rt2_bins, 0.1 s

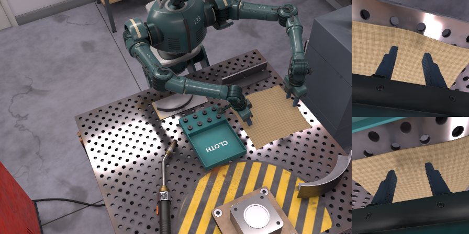R 543 94 892, 1 32 -95, -100 1 -1, 51. L 547 326 898, 0 -1 -100, 100 -1 0, 44. Base. Camera 1464 -525 2322, -59 19 -79, 39 92 -8

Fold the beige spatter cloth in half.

0 128 128 128 128 128 128 137 128 128 127 128 128 128 153 128 128 128
